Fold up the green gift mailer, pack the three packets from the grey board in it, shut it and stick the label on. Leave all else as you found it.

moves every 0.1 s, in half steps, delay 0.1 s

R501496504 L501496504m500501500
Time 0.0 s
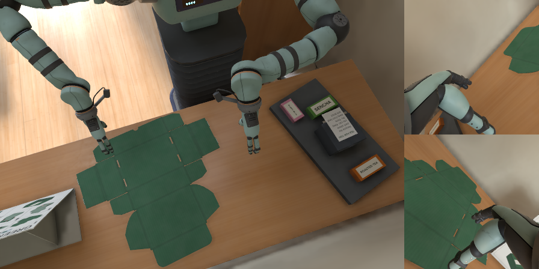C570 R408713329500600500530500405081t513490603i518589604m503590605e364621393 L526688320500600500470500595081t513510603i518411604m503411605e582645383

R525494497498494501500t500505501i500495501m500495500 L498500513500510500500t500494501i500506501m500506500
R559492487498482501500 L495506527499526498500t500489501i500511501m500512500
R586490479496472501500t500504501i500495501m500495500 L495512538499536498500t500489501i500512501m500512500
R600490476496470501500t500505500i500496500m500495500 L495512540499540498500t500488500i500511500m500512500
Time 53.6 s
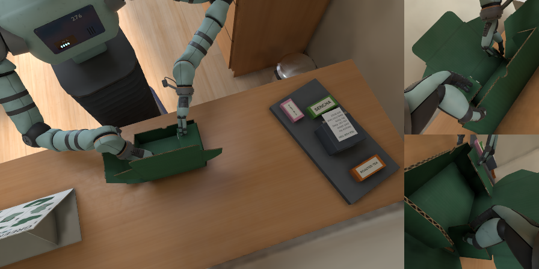C570 R441732308501595469600498496000t513534604i518544605m502541604e347707331 L473725345501592460500540592052t515483604i518417605m503421606e508668444

hold
Lm501503500
L497500499
hold
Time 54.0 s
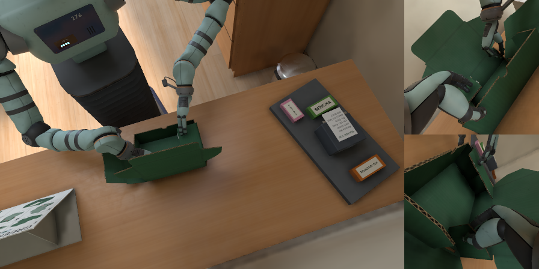C570 R441732308501595470600498497000t514534604i518544605m502541604e347707331 L473725345501592460500540592051t515483604i518417605m503421606e508668443

Lt501498499
hold
Lt501495500
Lt501492500
Lt500492501
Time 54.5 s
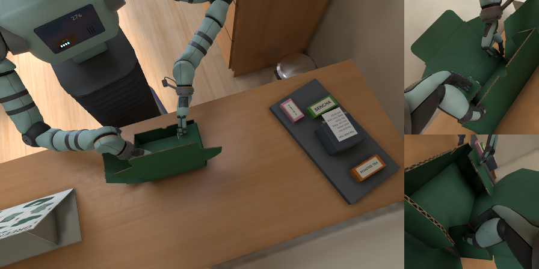C570 R441732308501595470600498497000t514534604i518544605m502541604e347707331 L473725345501592460500540592050t515482604i518417605m504422606e508668443

Rt503528485i498482490m503490494 Lt500495500
Lt500498500
hold
Lt500499500
hold
Ri499482491m502491495
hold
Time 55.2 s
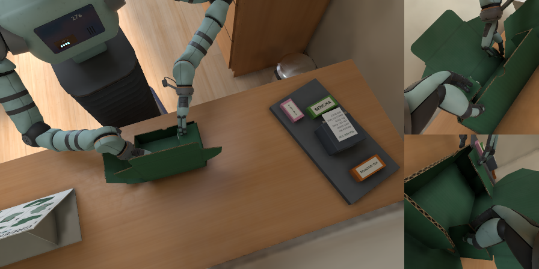C570 R441732308501595470600498497000t513534604i518544605m502541604e347707331 L473725345501592460500540592045t515477605i518417605m504422606e508668443

hold
Rt502528485i500483491m499494497
Rm498495498 Lt500495500
hold
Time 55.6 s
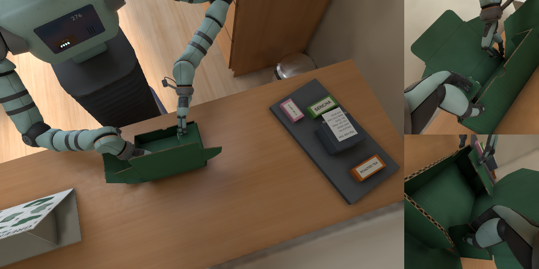C570 R441732308501595470600498497000t514534604i516544605m506542604e347707331 L473725345501592460500540592045t515477605i518417605m504422606e508668443

Rm500492496
hold
hold
Lt500499499
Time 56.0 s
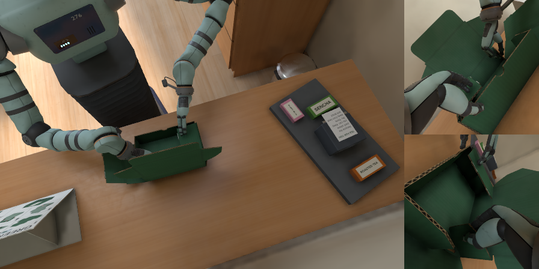C570 R441732308501595470600498497000t513534604i516545605m505542605e347707331 L473725345501592460500540592042t515474605i518417605m504422606e508668443

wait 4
Lt500498500
Lt500497500
hold
hold
hold
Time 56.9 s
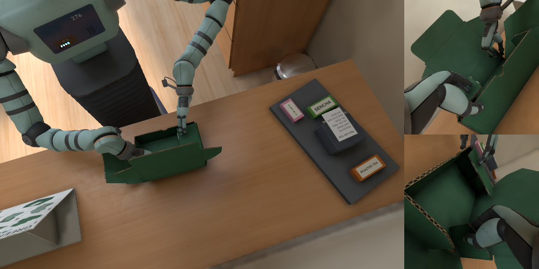C570 R441732308501595470600498497000t513534604i516544605m505542605e347707331 L473725345501592460500540592042t515473605i518417605m504422606e508668443

L499504496513500502500
R496504495 L498506494526498501500
L499506492529498502500
R496502495 L499506492529498502500
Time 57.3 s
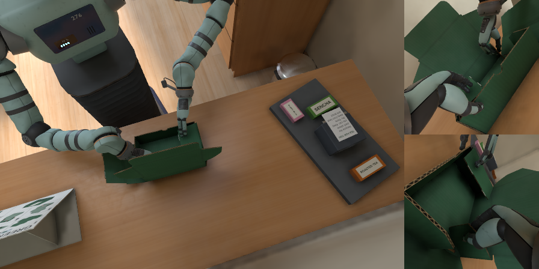C570 R441732308501595470600498497000t513534604i516544605m505543605e347707331 L473726345501596471498529596040t515473605i518417605m504423606e509665439

L500506494530498502500
L500506494528498500500
L501504496517498500500
hold
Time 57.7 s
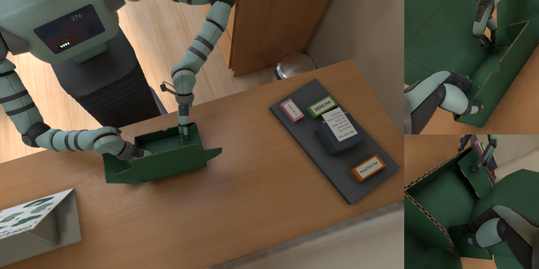C570 R441732308501595470600498497000t513534604i516544605m505543605e347707331 L473728344499600491497509600040t515473605i518417605m504424606e509657430

hold
L501500502500504500500
L503500503501510502500t500499500
L505498502503514501500t500501500i500499500m500499500
